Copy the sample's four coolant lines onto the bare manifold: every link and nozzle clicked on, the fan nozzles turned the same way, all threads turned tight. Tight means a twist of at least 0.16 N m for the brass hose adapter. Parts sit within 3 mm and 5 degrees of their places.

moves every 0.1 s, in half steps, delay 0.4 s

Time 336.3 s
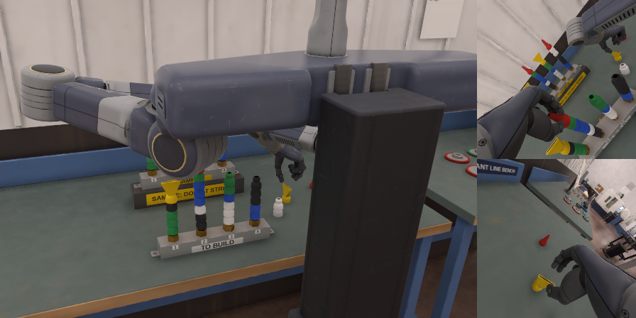C524 R541653569505600503593495537032t515523624i524570625m506570625r490540566l479539559e575606509 L474610502486598511508512401010t513468624i524445626m506440626r490458560l479460555e410551443

Lt502483494m499511495
Lt502482494i498508497r500499498l500499499
hold
hold
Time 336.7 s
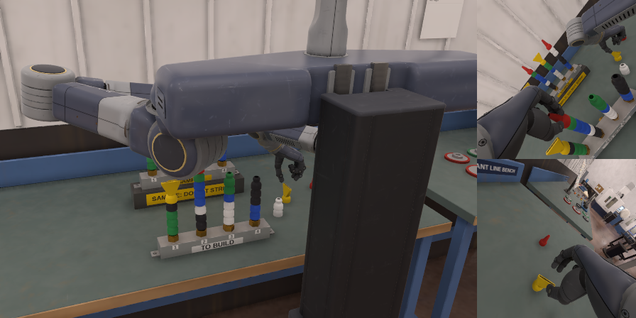C524 R541653569505600503593495537032t515523624i524570625m506570625r490540566l479539559e575606509 L474610502486598511508512401009t512467624i524446626m507441627r490458558l478459553e410551443

L500496497
L500492497
hold
hold
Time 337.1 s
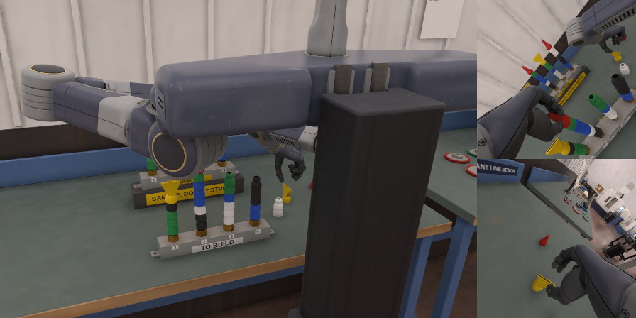C524 R541653569505600503593495537032t515523624i524570625m506570625r490540566l479539559e575606509 L474610502486598511508513401009t512467624i524446626m506441627r490457557l478458552e410551443

hold
L503502498t503481494m499512494l501500499
L503506498
L502508499
L500506497
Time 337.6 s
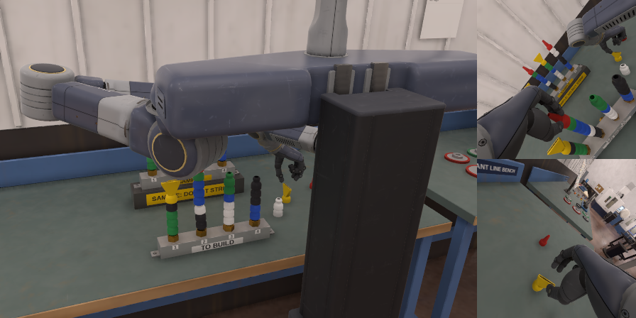C524 R541653569505600503593495537032t515523624i524570625m506570625r490540566l479539559e575606509 L474609502486598511508512401009t512467624i524446625m506441627r490457557l478458552e409550443

L500506497
hold
hold
R499518498t500503500i500497500m500495500 Lt502486496i499505498m500509496
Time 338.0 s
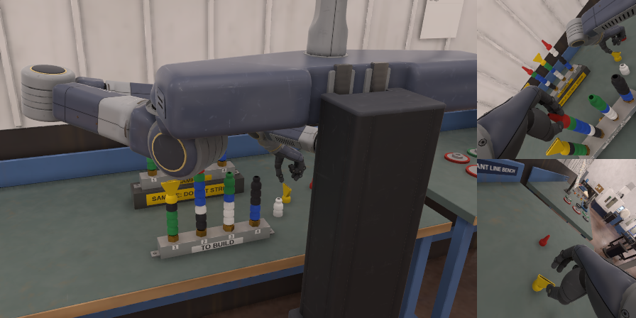C524 R541653569505600503593495537032t515523624i524570625m506570625r490540566l479539559e575606509 L474610502486598512508513401009t512467624i524446625m506441626r490457556l478458551e410551443

R496536498500502500500t500504500i500496500 Lt501495499i500502499m500503499
R498544497t500504500i500496500m500495500 Lt500501500i500499500m500499500
R499542498t500504500i500496500m500494500 Lt500502500i500498500m500498500
R500530500500500500500t500503500i500496500m500495500 Lt500503500i500497500m500497500
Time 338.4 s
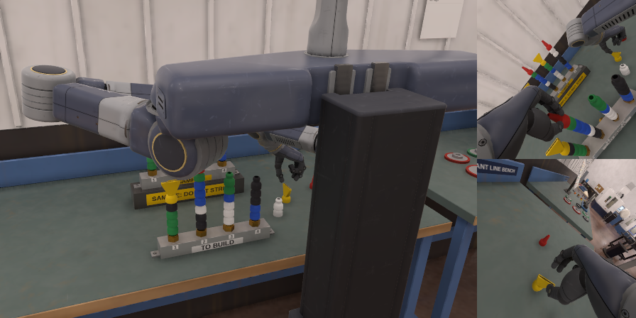C524 R541654569505600503593495537031t515523624i524570625m506569626r490540566l479539559e575606509 L474610502486598512508513401009t512467624i524446626m506441626r490457556l478458551e410551443

R500518497t500503500i500496500m500494499 L500500497t500504500i500496500m500496500
Rt500504500i500496500m500494499 L500474497t502513500i500483500m500488499r500501502l500501501
Ri500496500m500495500 L498444497t503513500i499479499m500487498r500502507l501502505
R502498499t499504500i500496500m500496500 L487432499500496500500t503507500i499486500m500492499l500501504e489492478
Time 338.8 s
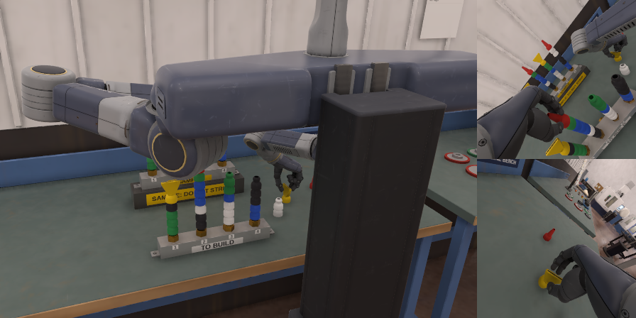C524 R541663569505600502593495537020t515528624i524565625m506562626r490540566l479539559e572608507 L474610502486598512508513401014t511470624i524444625m506438627r490457556l478458551e410551443

Rt499504500i500496500m500496500 L470442502499494498500t502501500i500496500r500501503l500501503e487506468
Rt500502500i500495500m500495500 L433480508497486495500r500500502l500500502
Rt500499500i500495500m500501500 L400518514494480492500r500500502
Rt500501500i500498500m500499500 L387538516496478491500l500500502e474544418
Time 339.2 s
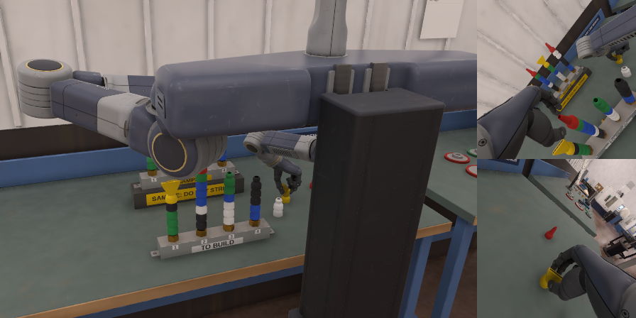C524 R540665569505600502593495537011t515532624i524560625m506556625r490540566l479539559e572609507 L473601502486598511509513401041t514482624i523425625m506426625r490459562l479460555e409549440

Rt501517495i498495498m500493497r500500499l500501499 L387542513497478492500r500500502l500500502e486538432
Rt503531487i497489494m499486492r500500497l500500498 L392544513495480493500r500500502e490532441
R503496498t505539480i496483492m498481489l501500497 L396546515496480491500e496532456
R504478499r500500497l501500497 L397548517497478492500l500500501e498534470
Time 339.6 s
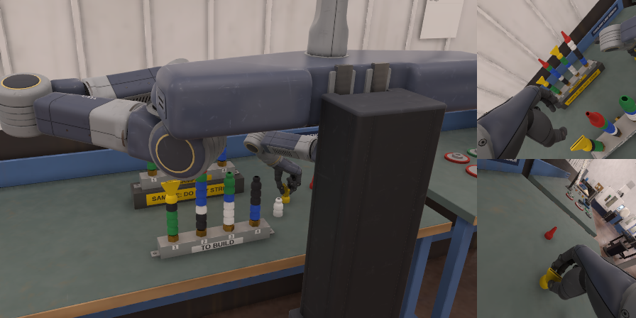C524 R540664569505600502593495537009t515531625i524556626m506555626r490540566l479539559e572608507 L453602505490599506523508403039t515480624i524426625m506426625r490459564l478460557e403555425

R502458499r500500497 L400550514498480494500e501536480
R498436494500498500500t504536482i497482492m498481489r500500497l501500498 L415550508498484494500e502528489
R494420487500492500500m497480488r500500497l500500498 L436546506499486496500l501501501
R482416471500480500500e516484513 L465534503500492497500
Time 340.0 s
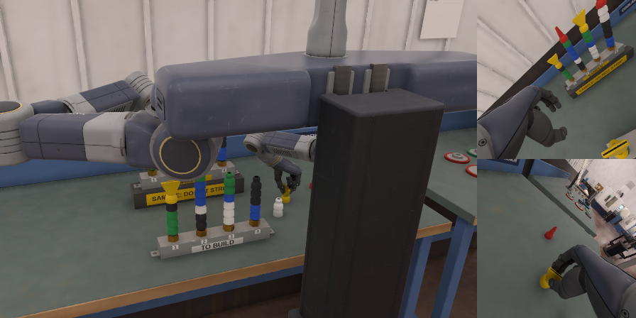C524 R540663569505600502593495537004t516535624i523556625m507554626r490540563l479539557e573608507 L429613509496600501539503408039t515480624i524427625m506426625r490459566l478460559e402563414

R469418456500470500500t505537481i493485493r500501497l500500498e522476517 L488524501
R458422444500460500500e534438537 L497514500
R451428434500452500500e533412547 L502508499
R447434425497446500500t507537481r500501498l500501499e522418538 L502504499500498500500
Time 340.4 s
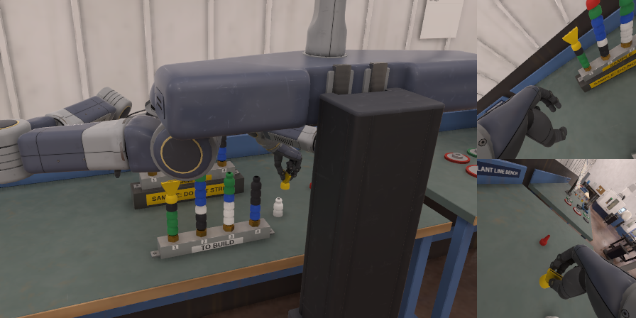C524 R538647566505600503590495544004t515534624i528553624m507555626r490540560l479539554e576606510 L415623511501600500547500412039t515480624i524427625m506426625r490459566l479461560e402568412

R442436418497442500500e505432528 L502502499
R438436416498440501500e494422526
R436438416498438501500e487400526
R435440414498438501500t505537481i498483492m497481488r499501499l500501499e479382522
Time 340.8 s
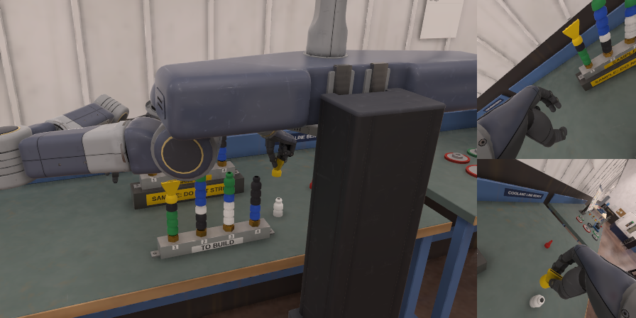C524 R527630552504600505569494572004t514535624i522555625m507554626r490541558l479539553e582591518 L414625511501600500548500412039t515480624i524427625m506426625r490459566l479461560e402570412

R435440414498438501500e472374512 Le500500503
R435442414498436501500e472394502
R433446412497436500500i494486493r500501499l500501500e469434497
R438454416498440501500e468466496
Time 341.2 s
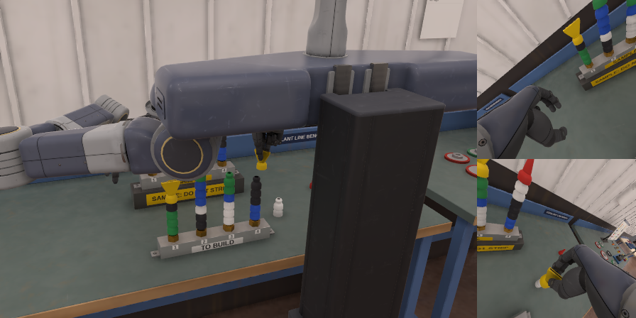C524 R513617534501600506529494595004t516535624i523555625m507554625r490541557l478540552e580570523 L414626511501600500548500412039t515480624i524427625m506426625r490459566l479461560e402570412

R445470426498448501500e472486498
R461492449498462501500i497483492e479498498
R483512475498482501500
R497520492
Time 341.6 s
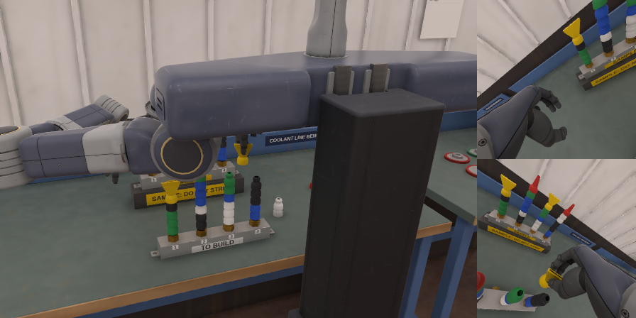C524 R498606516499600506482494598004t516535624i523556625m507554625r490542556l478542551e573553523 L414626511501600500548500412039t515480624i524427625m506426625r490459566l479461560e402570412

R503516498
R504508499t502536481i500481491m498482489
hold
R502500499
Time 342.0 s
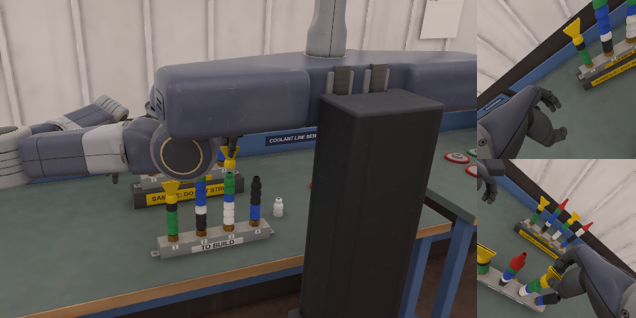C524 R492607509498600505466495594004t517535624i520557625m506553625r490543556l478542551e569554523 L414626511501600500548500412039t515480624i524427625m506426625r490459566l479461560e402570412

R502500499500498500500i493488495
Ri493491496m497480487
hold
Rt506537481i496486493
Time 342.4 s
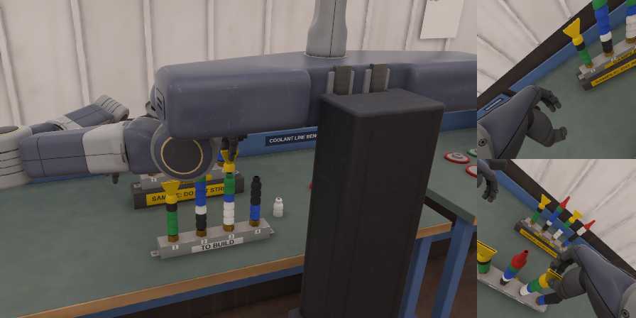C524 R493608509498600505466495594004t515534624i528552624m507554626r490543556l478542551e570555523 L414626511501600500548500412039t515480624i524427625m506426625r490459566l479461560e402570412

hold
hold
Ri498483493m498481489
hold
